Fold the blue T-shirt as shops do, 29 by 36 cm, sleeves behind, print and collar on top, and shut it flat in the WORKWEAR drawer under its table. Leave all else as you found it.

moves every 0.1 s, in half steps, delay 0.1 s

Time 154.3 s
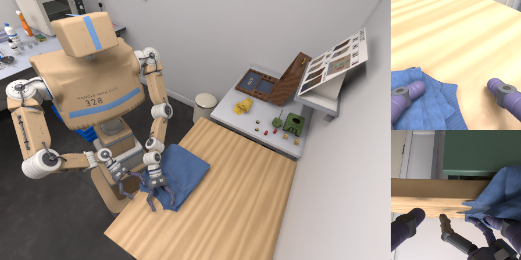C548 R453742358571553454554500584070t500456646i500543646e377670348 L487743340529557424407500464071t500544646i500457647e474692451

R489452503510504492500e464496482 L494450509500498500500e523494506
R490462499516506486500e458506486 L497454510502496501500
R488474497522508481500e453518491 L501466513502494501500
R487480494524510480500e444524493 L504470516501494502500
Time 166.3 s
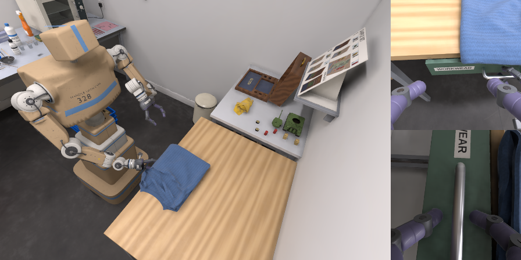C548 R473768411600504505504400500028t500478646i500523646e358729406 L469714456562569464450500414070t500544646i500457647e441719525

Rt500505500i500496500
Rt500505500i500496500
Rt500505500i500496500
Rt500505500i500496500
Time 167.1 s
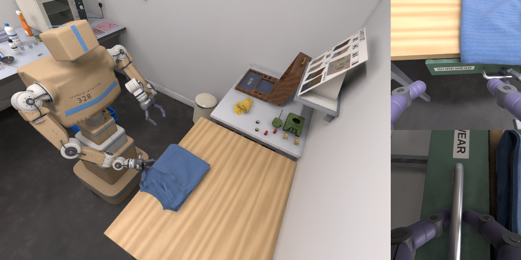C548 R473767411600503505503400500007t500490646i500514646e358729406 L469714456562569464450500414070t500544646i500457647e441719525

Rt500505500i500496500
Ri500496500
R495496503i500495500
R490496506i500495500
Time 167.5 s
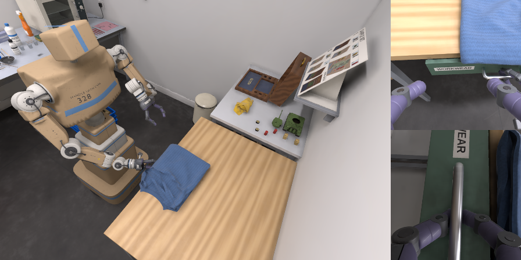C548 R473767411600504505503400500000t500494646i500510647e358729406 L469714456562569464450500414070t500544646i500457647e441719525

R480496511500498500500i500495500
R473496515t500509496i500489495
R468494520t500522488i500474484
R462496525500498500500t500533478i500459468 L496496501
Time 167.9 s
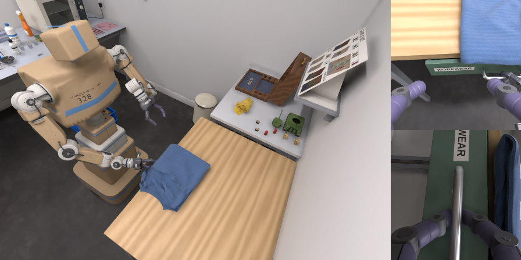C548 R470767412600504506504400501000t500492648i500508648e355730404 L469714456562569464450500414070t500544646i500457647e441719525

R460494526500496500500t500534475i500457464
R460494524t500533477i500459467e471506486
R460494524e475506487
R462494525501498498500e474506491
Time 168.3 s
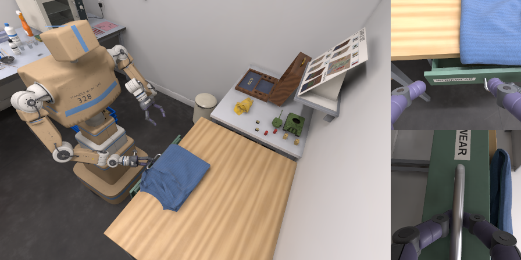C548 R463768416600505507505400501000t500496646i500504645e348732401 L469713456562569464450500414070t500544646i500457647e441719525

R465494522501496498500i500461468
R470494519
R475494516
R480494513
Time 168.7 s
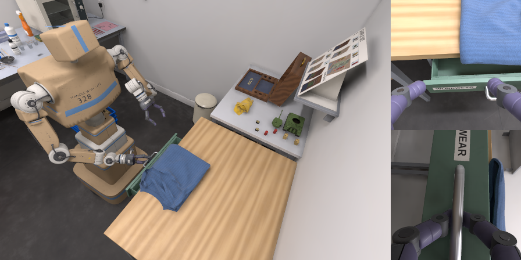C548 R458768419600504508504400501000t500495646i500504645e343733400 L469713456562569464450500414070t500544646i500457647e441719525

R485494510
hold
hold
hold
R487494511
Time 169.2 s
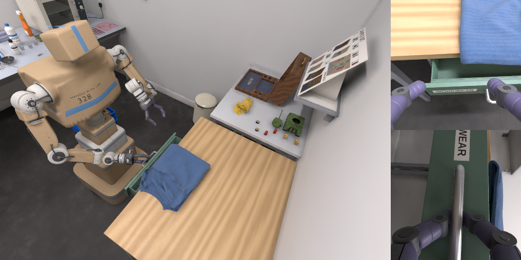C548 R456768420600504508504400501000t500495646i500504645e341733400 L469714456562569464450500414070t500544646i500457647e441719525

R477494515501496498500
R465494522501494498500
R457494528500494500500
R455494529500492500500
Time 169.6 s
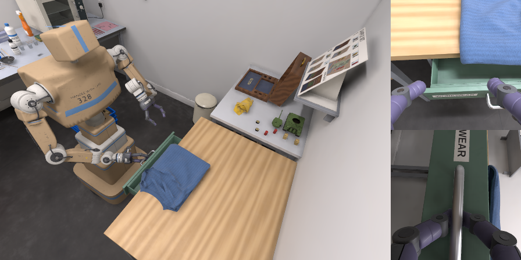C548 R452768422599504510504400501000t500495646i500504645e339734399 L469714456562569464450500414070t500544646i500457647e441719525

R452494531
R452494531502492499500
R452494531502492499500
R454494531501492498500
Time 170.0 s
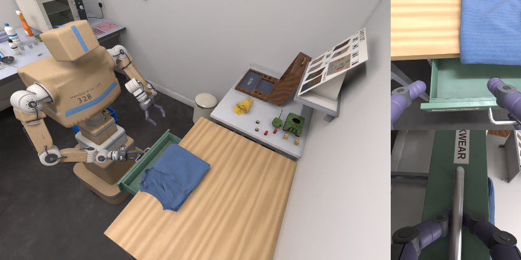C548 R444767427599504515504400500000t500495646i500504645e332734397 L469714456562569464450500414070t500544646i500457647e441719525

R454494531500492500500
R452494532500492500500
R452496532501492498500
R454494531501494498500
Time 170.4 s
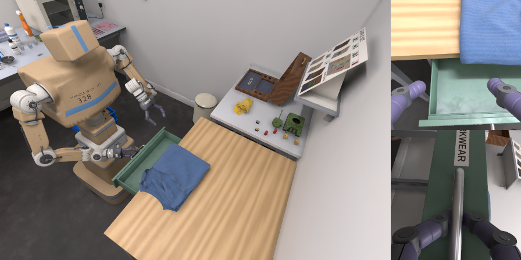C548 R435768432598504519504400501000t500495646i500504645e326734395 L469714455562569464450500414070t500544646i500457647e441719525

R454494531501494498500
R459494528500494500500
R466496524500494500500e488496491
R476494518
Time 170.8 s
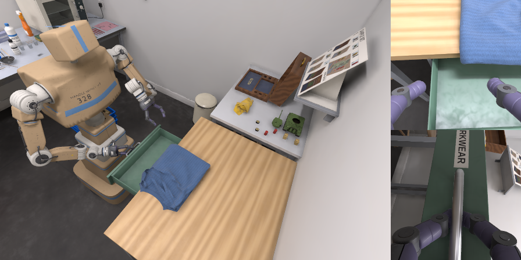C548 R428768436597504522504400501000t500495646i500504645e321733395 L469713455562569464450500414070t500544646i500457647e441719525

R481494516502496499500
hold
hold
hold
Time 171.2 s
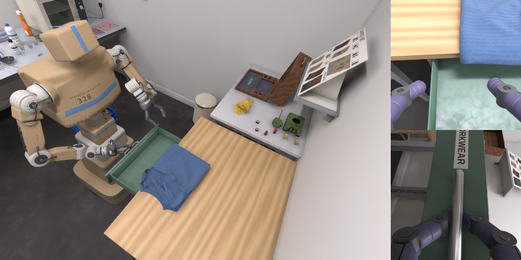C548 R426767438597504524504400501000t500495646i500504645e320733394 L469713455562569464450500414070t500544646i500457647e441720525

R491494510500496500500t500531479i500463471
R486494513500494500500t500527483i500467477
R479496517501492498500t500525485i500471480
R474496520501490498500t500523487i500473483
R469496523500490500500t500521488i500475485
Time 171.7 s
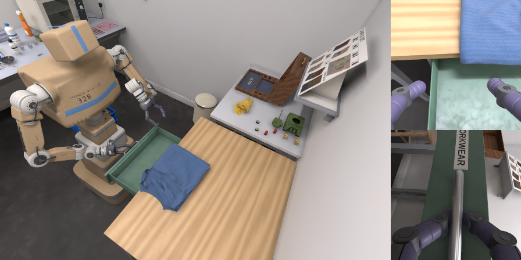C548 R424767439596504526504400501000t500495646i500504646e319733393 L469714455562569464450500414070t500544646i500457647e441720525

R471494523500490500500t500520489i500476486
R471494521502488501500i500478487
R471496521502488501500t500519490
R471496523500488500500i500479488
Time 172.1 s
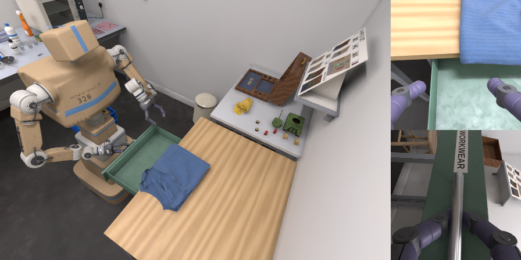C548 R419767441595504532504400502000t500494647i500505646e317731390 L469713455562569464450500414070t500544646i500457647e441720525

R471496523501488498500t500518490
R471496523501488498500
R471496521502490501500t500518491
R471496523502490501500i500480489
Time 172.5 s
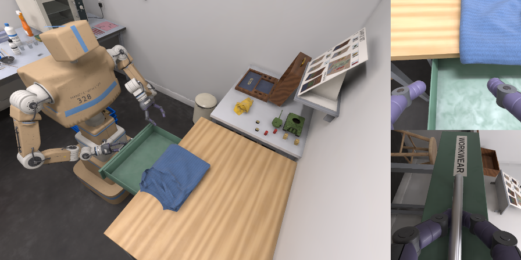C548 R415767444592504539503400502000t500494647i500505646e316730388 L469714455562569464450500414070t500544646i500457647e441720525

R471496523500488500500
R471496523500488500500
R471496523500488500500
R473496524502488501500
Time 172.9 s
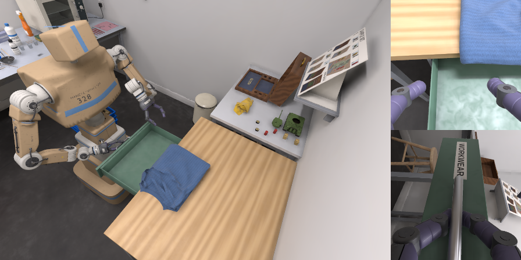C548 R410767447589504545503400502000t500494647i500505646e314729386 L469713455562569464450500414070t500544646i500457647e441720525

R471496523502488501500
R471496523500488500500
R471496523500488500500
R473496524502488499500
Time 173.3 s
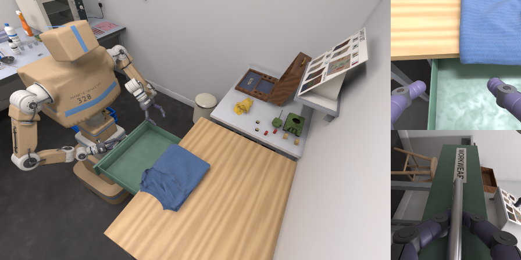C548 R405767450586504551503400502000t500494647i500505646e313727384 L469714455562569464450500414070t500544646i500457647e441720525

R473496524502488499500
R475496522500490500500
R478496519500492500500
R483496516
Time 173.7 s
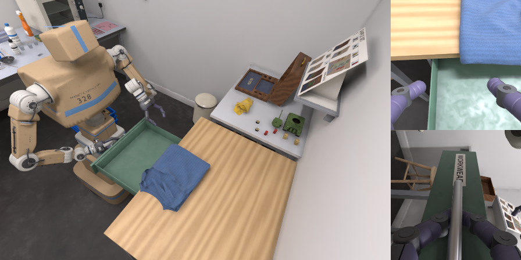C548 R401767453583504556503400502000t500494647i500505646e313726383 L469713455562569464450500414070t500544646i500457647e441720525

R488496515502494501500
R491496512
hold
hold
